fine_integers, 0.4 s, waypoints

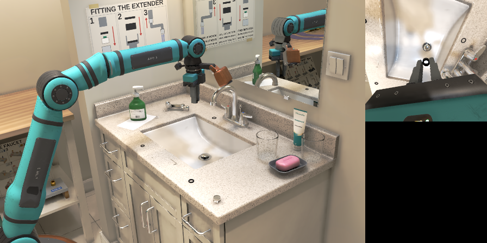R 652 532 152, 1 -1 -100, 30 95 0, 18. Base. Camera 927 -971 733, -20 89 -41, 98 19 -6
65233,53157,15214,4698,30970,-71,1812,0,0,0

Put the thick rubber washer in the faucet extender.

54679,65675,14100,3109,31257,-2,1701,4,-2,-3
